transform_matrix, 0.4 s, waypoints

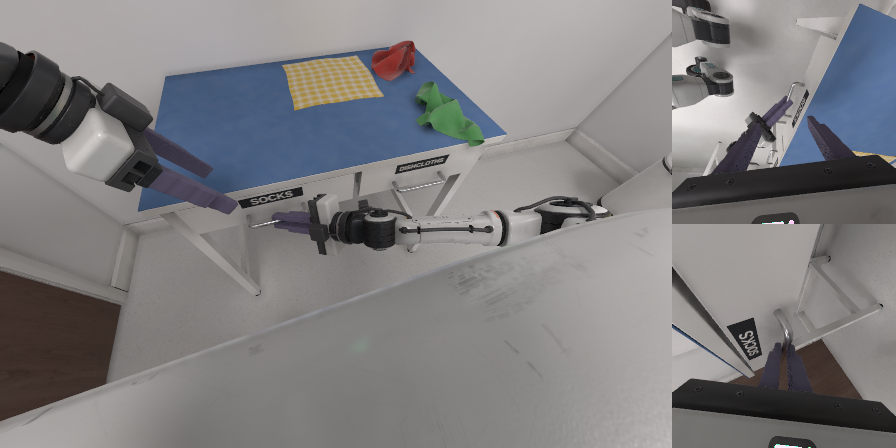R 472 12 661, 59 72 -37, -55 2 -84, 12. L 431 85 859, 15 -40 -91, 94 34 0, 86. Base. Head -19 58. Camera 135 -22 1138, 50 -17 -85, -32 -95 0
right matrix: 0.591 -0.547 0.593 0.472 -0.698 0.021 0.716 0.012 -0.404 -0.837 -0.370 0.661; gripper: 0.012
left matrix: -0.310 0.940 0.146 0.431 0.851 0.342 -0.398 0.085 -0.424 0.000 -0.906 0.859; gripper: 0.086
base: 0.000 0.000 0.000
head: -0.327 1.014

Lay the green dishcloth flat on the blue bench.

right matrix: 0.577 -0.549 0.605 0.478 -0.713 0.023 0.701 0.012 -0.399 -0.835 -0.378 0.660; gripper: 0.010
left matrix: -0.310 0.940 0.145 0.431 0.851 0.342 -0.398 0.085 -0.424 0.000 -0.906 0.859
